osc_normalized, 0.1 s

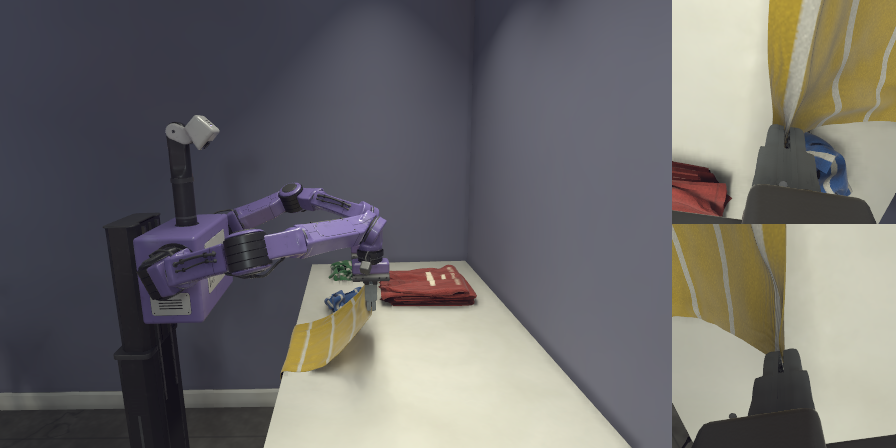R 585 -176 998, 0 0 -100, 100 0 0, 2. L 586 91 978, 0 1 -100, -100 1 0, 2. Base. Camera 528 -1280 1456, -2 98 -21, 100 2 -3

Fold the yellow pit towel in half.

[0.000, 0.000, 0.000, 0.000, 0.000, 0.000, 1.00, 0.000, 0.000, 0.000, 0.000, 0.000, 0.000, 0.96, 0.000, 0.000, 0.000]
